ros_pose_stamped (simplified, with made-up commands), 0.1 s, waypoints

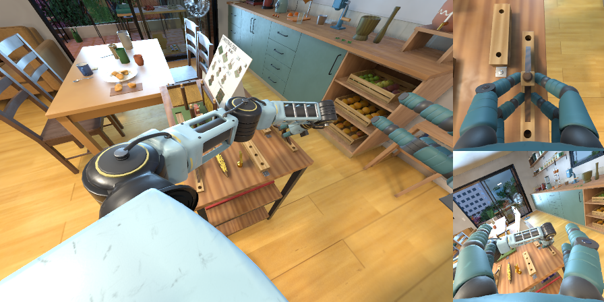R 439 4 386, 58 81 -7, 73 -56 -38, 112, tips 19 -66 131, 19 66 131, -19 66 131, -19 -66 131. L 659 284 42, 18 52 -84, 95 -32 0, 14, tips 18 14 131, 19 -16 131, -19 -11 130, -19 9 130. Base. Head 49 50. Camera 104 58 540, 42 49 -77, 76 -65 0
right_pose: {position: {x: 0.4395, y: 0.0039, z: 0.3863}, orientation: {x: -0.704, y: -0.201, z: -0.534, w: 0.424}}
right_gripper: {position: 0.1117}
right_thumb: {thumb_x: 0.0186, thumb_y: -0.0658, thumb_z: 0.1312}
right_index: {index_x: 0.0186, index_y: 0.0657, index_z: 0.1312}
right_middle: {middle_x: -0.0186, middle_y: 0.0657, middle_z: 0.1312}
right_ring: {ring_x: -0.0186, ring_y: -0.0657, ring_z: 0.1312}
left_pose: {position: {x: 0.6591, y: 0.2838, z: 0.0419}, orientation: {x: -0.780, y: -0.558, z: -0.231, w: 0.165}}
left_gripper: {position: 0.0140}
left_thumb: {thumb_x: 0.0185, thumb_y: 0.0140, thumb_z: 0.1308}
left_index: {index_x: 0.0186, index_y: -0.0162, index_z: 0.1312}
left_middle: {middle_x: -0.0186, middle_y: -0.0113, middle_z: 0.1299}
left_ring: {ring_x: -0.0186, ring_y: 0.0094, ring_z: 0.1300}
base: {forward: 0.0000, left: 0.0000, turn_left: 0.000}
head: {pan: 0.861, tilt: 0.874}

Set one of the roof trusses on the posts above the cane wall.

right_pose: {position: {x: 0.4397, y: 0.0047, z: 0.3865}, orientation: {x: -0.704, y: -0.201, z: -0.534, w: 0.423}}
left_pose: {position: {x: 0.6582, y: 0.2852, z: 0.0474}, orientation: {x: -0.779, y: -0.556, z: -0.234, w: 0.170}}
left_gripper: {position: 0.0000}
left_thumb: {thumb_x: 0.0185, thumb_y: -0.0010, thumb_z: 0.1249}
left_index: {index_x: 0.0186, index_y: 0.0074, index_z: 0.1211}
left_middle: {middle_x: -0.0186, middle_y: 0.0068, middle_z: 0.1214}
left_ring: {ring_x: -0.0186, ring_y: -0.0083, ring_z: 0.1214}
base: {forward: -0.0001, left: 0.0003, turn_left: -0.001}
head: {pan: 0.855, tilt: 0.871}
